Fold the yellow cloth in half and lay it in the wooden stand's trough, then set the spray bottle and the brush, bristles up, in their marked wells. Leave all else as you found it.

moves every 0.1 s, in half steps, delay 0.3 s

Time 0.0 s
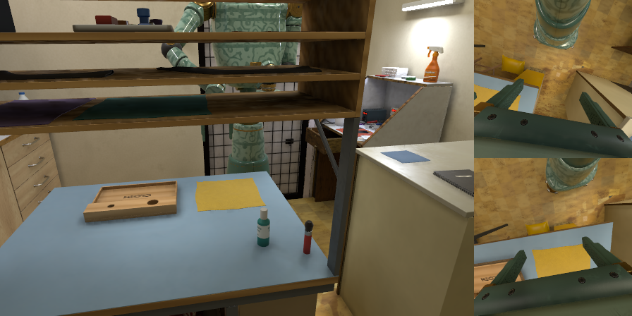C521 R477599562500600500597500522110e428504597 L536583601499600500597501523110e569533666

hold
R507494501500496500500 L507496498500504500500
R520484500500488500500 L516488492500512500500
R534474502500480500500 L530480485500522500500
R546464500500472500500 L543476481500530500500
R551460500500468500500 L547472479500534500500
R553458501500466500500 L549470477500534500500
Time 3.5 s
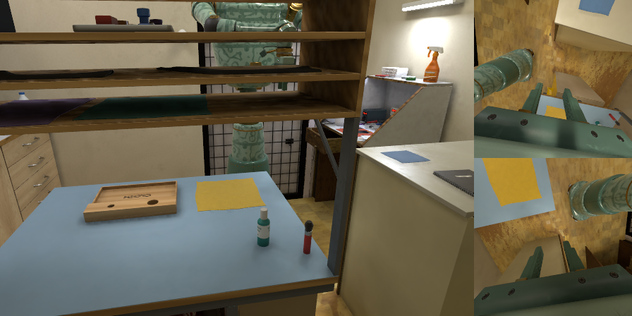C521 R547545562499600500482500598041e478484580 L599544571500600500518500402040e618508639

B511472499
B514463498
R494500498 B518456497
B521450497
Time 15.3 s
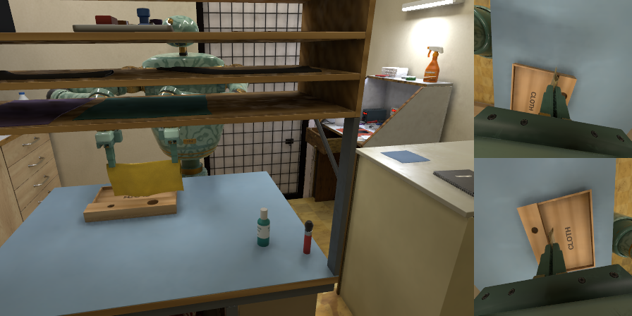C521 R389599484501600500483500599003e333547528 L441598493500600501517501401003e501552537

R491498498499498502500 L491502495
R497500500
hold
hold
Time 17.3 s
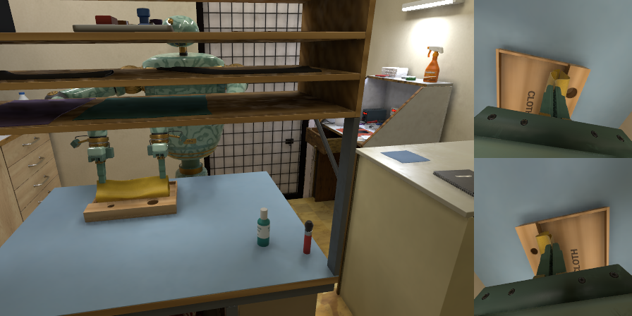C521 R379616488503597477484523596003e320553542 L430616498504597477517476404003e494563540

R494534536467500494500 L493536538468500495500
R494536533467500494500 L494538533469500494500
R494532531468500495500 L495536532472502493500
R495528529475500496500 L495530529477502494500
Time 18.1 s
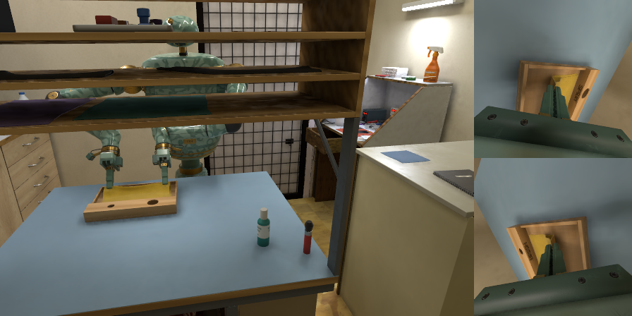C521 R376630504510578438488563577003e310555560 L427630514511578438513437423003e493574545

hold
hold
hold
R499484514 L497484513
R497466523 L497466523
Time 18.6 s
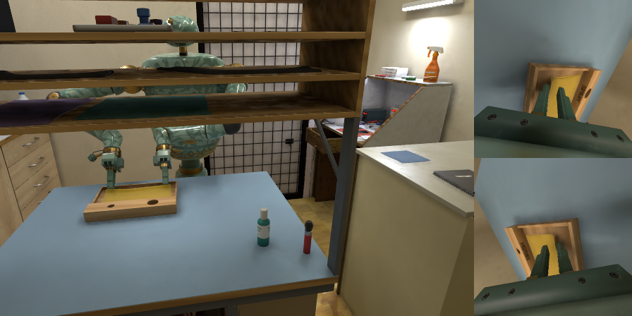C521 R376632506510577437488564576017e310556562 L427632516511576436513436425017e492577547

R495450519504500501500 L498450519504500501500
R498438506512500501504 L498438506512498501504
R501422488518500504500 L500422490519498502500
R503408480522500505500 L503406480523500503500
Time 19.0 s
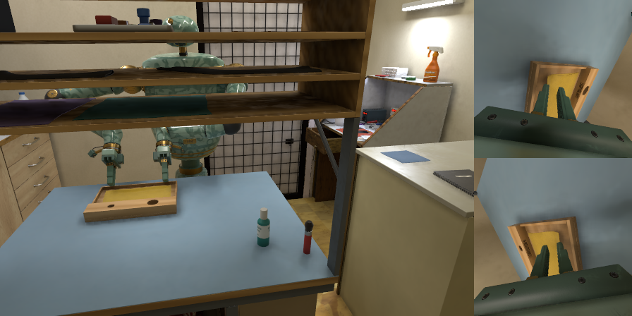C521 R375627509510577437487564576017e308553563 L426627519510577437513436424017e493577547

R504400475525500504500 L506400477525500504500
R504400475526500505504 L506400477525500504504
R506398477528500504500 L504398475525500504500
R506398477528500504503 L504396475525498504503
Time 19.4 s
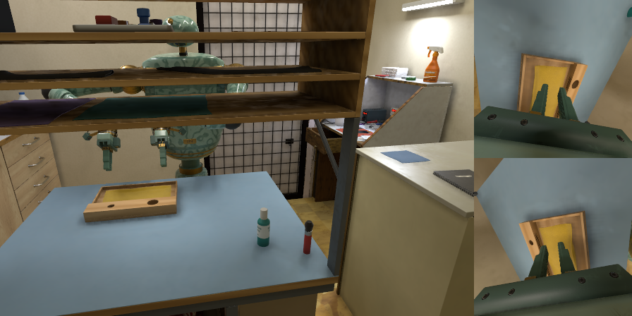C521 R375606506508586450486550585021e307543563 L427606516508587451515450415021e495567541

R504398475526500505500 L503396477526498505500e496420482
R504398475525500504500 L505398478526500505500e493424487
R506402477525498504500 L503406480523500503500
R506414479522498505500 L504418482520500503500e494418495
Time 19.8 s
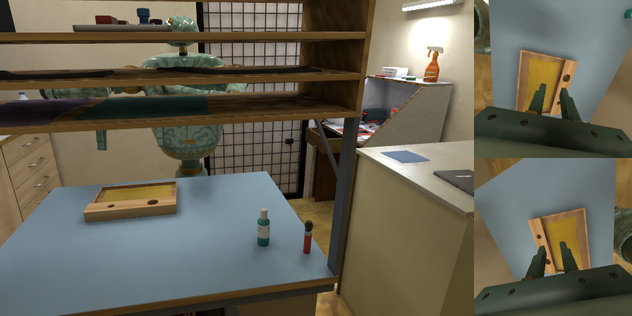C521 R376587502505594466485534593028e310543556 L427586511506594466516465408028e495553537

R504438485515500504500 L501440488515500504500e500436500
R502464491509502502503 L502464494509500502503e499466502
R500482497 L501482498
R498492499 L501494498
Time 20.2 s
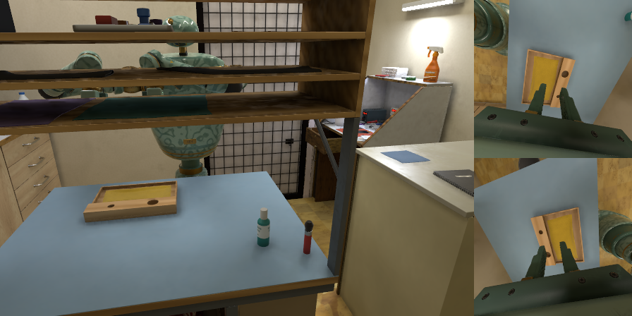C521 R377567497503598483483518597028e317539543 L428567507503598483517482403028e494536535

L500498500
hold
hold
L500500500
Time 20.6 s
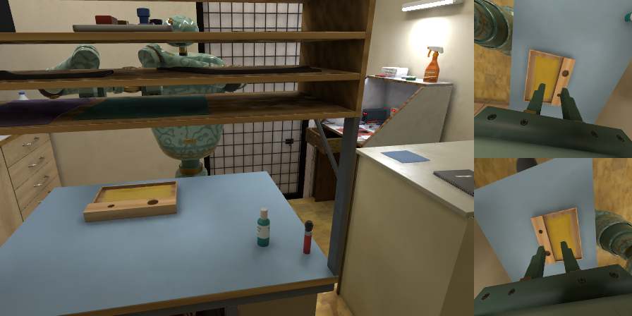C521 R377564496503599485484515598031e319536540 L428564507503599485517485403031e494531535

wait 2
R502500501
R502506501e500500500 L502506501e506492499
R500518500e498508499 L500518500e510486497
R500528500e497522498 L500528500e512492494
R501538498502500501500e497534495 L501538498502500501500e511506493
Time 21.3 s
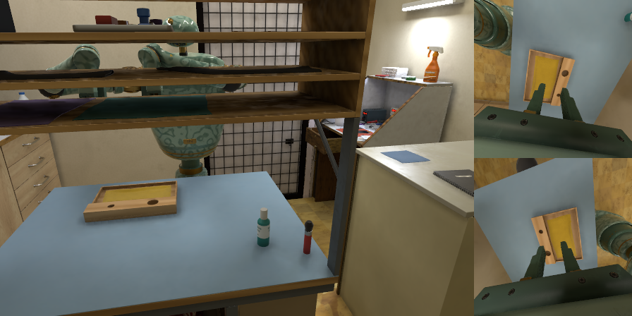C521 R377564496502599485484515598031e319536540 L428564506503599485517485403031e494530535

R501548498e498538496 L501546498e511514493
R502546501e496534499 L500542500e508516493
R500536503e496532499 L499534502e506518492
R500530500e495532496 L500532500e505518491
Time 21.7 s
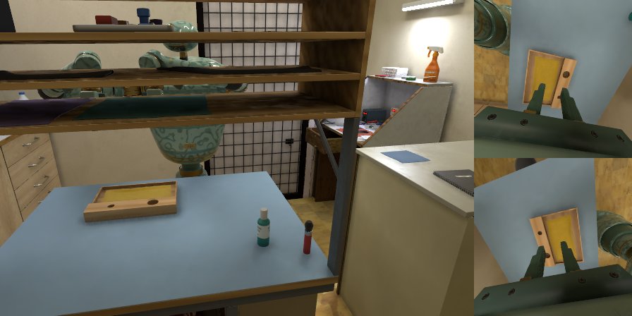C521 R377572496502599486484514598031e319543540 L428572506503599486517485403031e496531534

R500538500e497538495 L500540500e506524489
R500542500e497542495 L502542501e506528489
R500538500e497540495 L500538503e505526491
R500534500e497534495 L499534502e503522490
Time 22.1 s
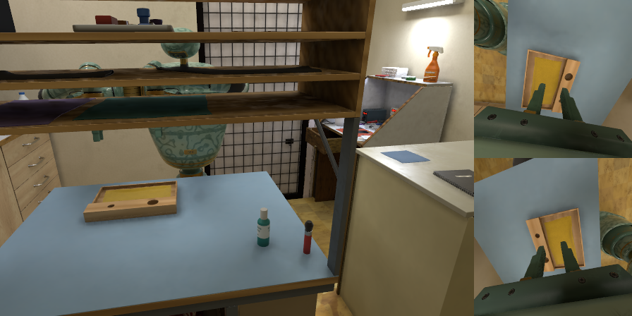C521 R377580496502599486484514598031e318550539 L428580506502599486517485403031e497536532

R500538503e497538495 L499538502e503526490
R500542500e497542495 L500540500e504528488
R500540500e497542495 L500538500e504526488
R500536503e497540495 L500536503e503526490
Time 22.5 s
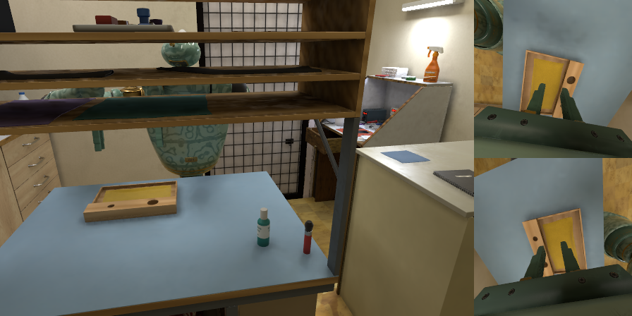C521 R377588496502599486484514598031e317556538 L428588506502599486517485403031e498540530

R500532503e497536495 L500534503e503524490
R500534500e497536495 L500534500e503522490
R500536500e497538495 L502536501e503522490
R500534503e497536495 L500534503e502520491
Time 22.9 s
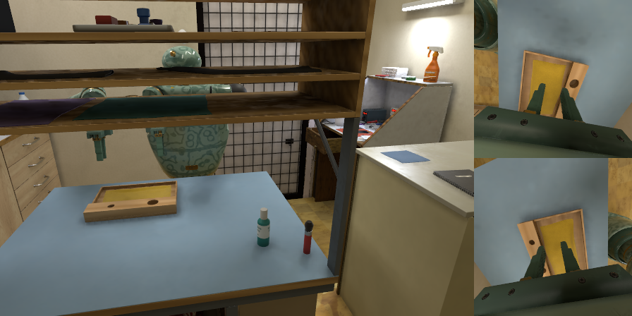C521 R377597496502599486484514598031e316566537 L428597506502599486517485403031e499546528

R499532504e497538495 L500532503e502520491
R500528503e497536495 L498526503e500514490
R500518503e498528493 L499516502e500506497
Re498516496 L500504503e500496497
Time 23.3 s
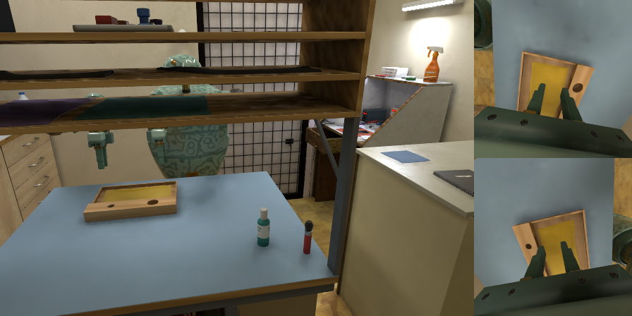C521 R377605496502599486484514598031e316573536 L429605506503599486517485403031e499551526

R500498503498500499500
hold
hold
L500502500
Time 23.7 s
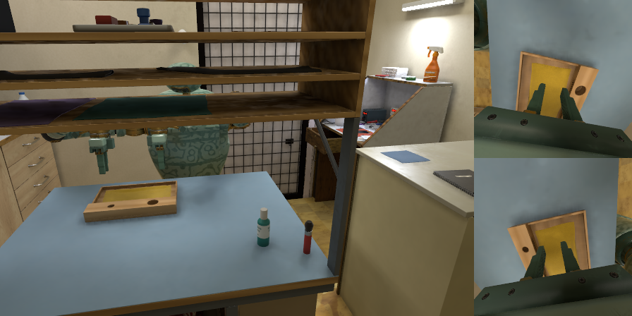C521 R377609496502599486484515598031e315579535 L428609506503599486517485403031e499552525

L503500500499498502500
R500498497501504496500 L519502489495492503500
R499496494499508489500 L537504479491484508500
R499496492498512483500 L556504468489476514500
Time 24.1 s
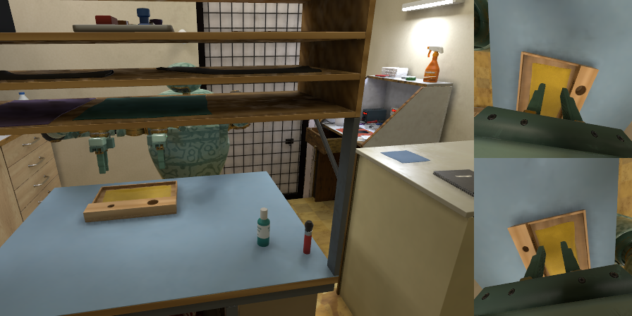C521 R377609496502599485484515598031e315579535 L428609506502599486517485403031e500552525

R497494490499514479500 L567504461485472516500
R497494490499514479500 L571504459485470516500
R499492489499514479500 L572504457485468516500
R499494489499514479500 L572504457485468516500
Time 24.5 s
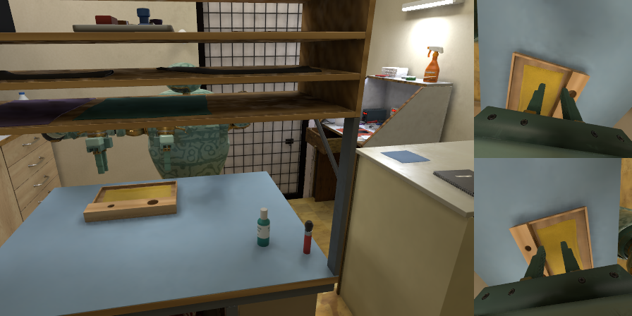C521 R377608495509598485491516598031e314580538 L436609502498598480529481406031e509553525

R497492488499514479500 L572504457485470516500
R496492489499514479500 L572504457485470516500
R496492489499516479500 L575506457485470516500
R496494489499516479500 L575504457485470516500
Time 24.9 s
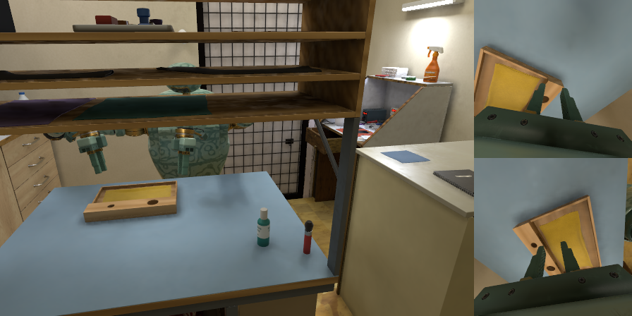C521 R377607492523596482504517598031e311580544 L451610492492594467553476419031e526555528

R499494489499514479500 L575502457485468516500
R497492488499514479500 L575504457485468516500
R497492488499516479500 L575504457485470516500
R496492489499516479500 L573504456485470516500
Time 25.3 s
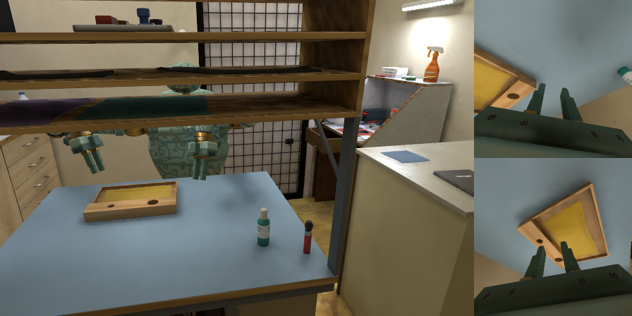C521 R376605489538590478520516597031e308579552 L470611481490588453575476438031e545562535

R496490489499514479500 L574504454485468516503
R497490488499514479500 L574508451485468516500
R497492488499516479500 L575510447483470515516
R496492489499516479500 L573512443483470515500
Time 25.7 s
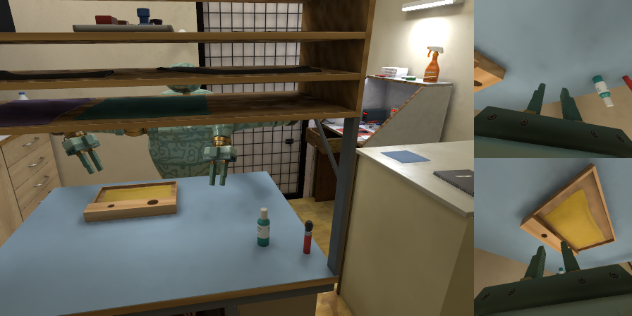C521 R375604487547584473532512594031e307578557 L484612473491581443588480457031e553566540

R496492489499514479500 L571516439485470516518
R496492489499514479500 L569520435485470516500
R496492489498514480500 L565520434483472515508
R496494492498510486500 L551516448486478512500
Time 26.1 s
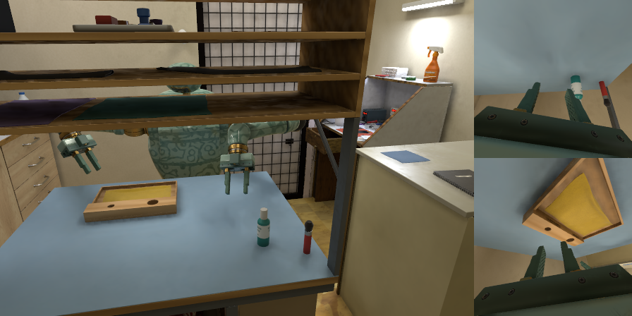C521 R374602483558574466545506589031e306577563 L502615459497572431598489485064e559575544

R498496496499506492500 L530510468491486508500
R498496499499504494500 L515504484496492505500
L506500492497496500500
hold
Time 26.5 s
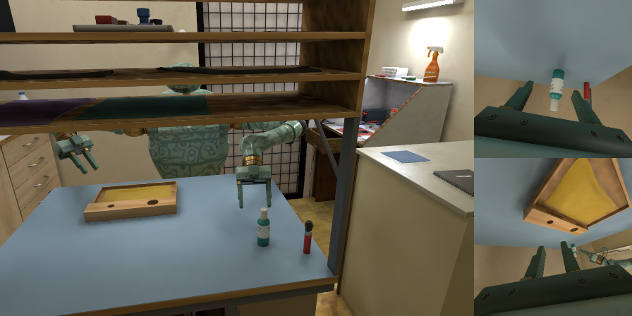C521 R373601481563566460553501585031e306577567 L515619447503565424600499504076e559581544

L500500500
hold
hold
hold
